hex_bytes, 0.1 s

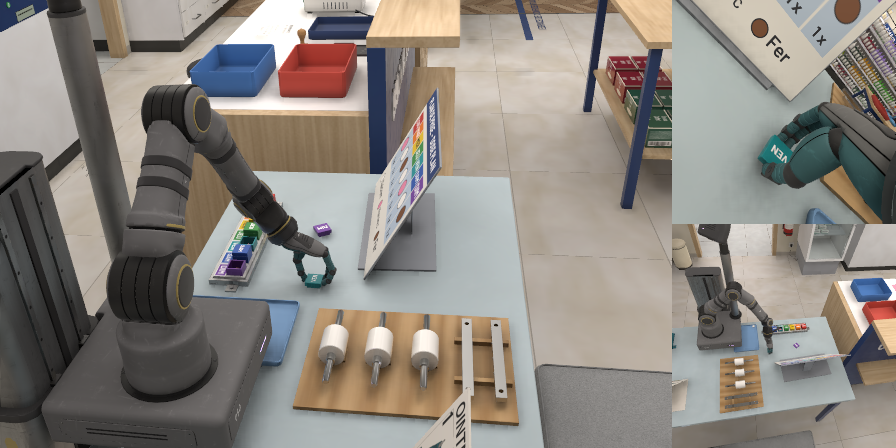R -84 825 1169, 0 100 0, 98 0 -17, 28, tips 13 19 104, 17 60 105, 4 60 105. Base. Camera 1682, -3 51 86, 100 5 0

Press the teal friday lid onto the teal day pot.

7FD7FE798800800800D64800800800800800800800800800800800800
